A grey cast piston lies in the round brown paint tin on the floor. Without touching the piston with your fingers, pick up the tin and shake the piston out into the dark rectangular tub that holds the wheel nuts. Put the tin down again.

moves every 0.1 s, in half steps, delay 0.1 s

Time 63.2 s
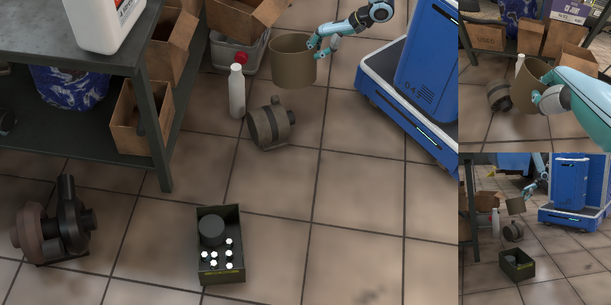C555 R564830577478593471414495550000t525575633i525586651m505587652r485594646l464591631e578675594

R442610559537480509500
R422608538533478512500
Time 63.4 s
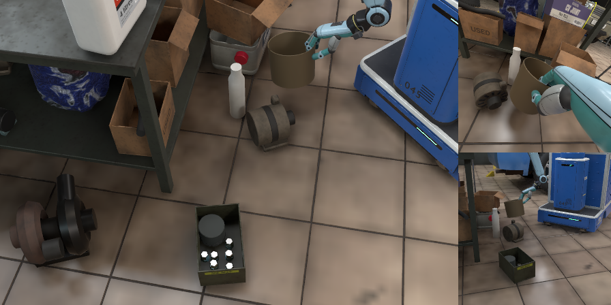C555 R562839585478596480412490546000t525575633i525586651m505587652r485594646l464591631e579683598

R415606524530480513500
R424602512523482511500
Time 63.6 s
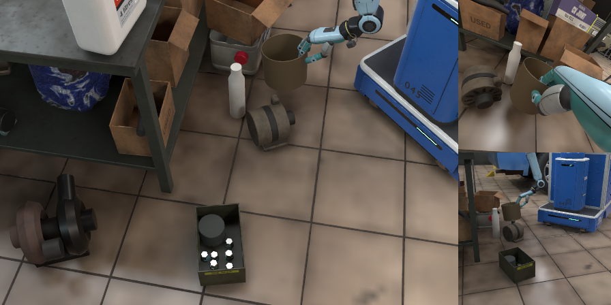C555 R556848589477597487410484540000t525575633i525586651m505587652r485594646l464591631e579692599

R439596507516488510500
R460586505511492507500
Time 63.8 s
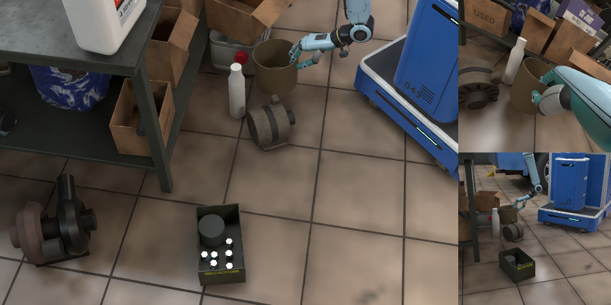C555 R549856590475596493408479533000t525575633i525586651m505587652r485594646l464591631e577701597

R473574502
R486562502
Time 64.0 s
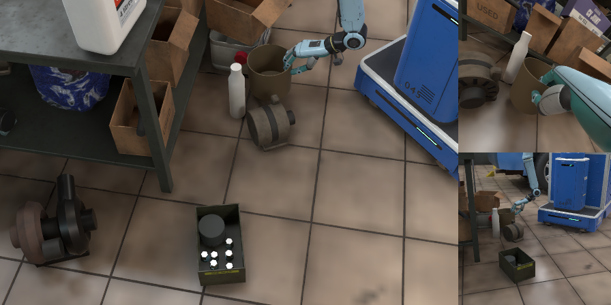C555 R545864591474596495408476530000t525575633i525586651m505587652r485594646l464591631e577709596

R492552503
R496544501503500503500
